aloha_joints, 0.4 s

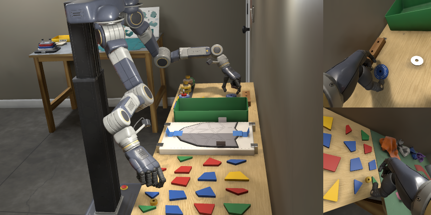R joints 55 45 43 58 2 -73 -59, 299 -718 73, 0 0 -100, 81 -58 0, 24, tips 16 20 106, 17 74 108, 6 44 74, -10 40 66, -22 39 60. L joints 38 37 -40 60 -128 65 135, 579 245 31, -5 -7 -100, -81 59 0, 41, tips 15 -9 117, 15 -86 118, 6 -44 74, -10 -41 66, -22 -39 59. Torso joints 649. Base. Camera 537 -1763 775, -16 91 -38, 99 14 -8
[0.665, 0.642, -0.694, 1.044, -2.237, 1.137, 2.349, 0.43, 0.015, -0.009, 0.117, 0.015, -0.086, 0.118, 0.006, -0.044, 0.074, -0.010, -0.041, 0.066, -0.022, -0.039, 0.059, 0.956, 0.778, 0.751, 1.014, 0.042, -1.267, -1.022, 0.25, 0.016, 0.020, 0.106, 0.017, 0.074, 0.108, 0.006, 0.044, 0.074, -0.010, 0.040, 0.066, -0.022, 0.039, 0.060, 0.649, 0.000, 0.000, 0.000]

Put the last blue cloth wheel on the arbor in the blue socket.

[0.650, 0.638, -0.692, 0.993, -2.225, 1.097, 2.314, 0.43, 0.015, -0.008, 0.117, 0.015, -0.085, 0.118, 0.006, -0.044, 0.074, -0.010, -0.041, 0.066, -0.022, -0.040, 0.059, 0.956, 0.779, 0.751, 1.014, 0.042, -1.267, -1.022, 0.25, 0.016, 0.019, 0.107, 0.017, 0.074, 0.108, 0.006, 0.044, 0.074, -0.010, 0.040, 0.066, -0.021, 0.039, 0.060, 0.649, 0.000, 0.000, 0.000]
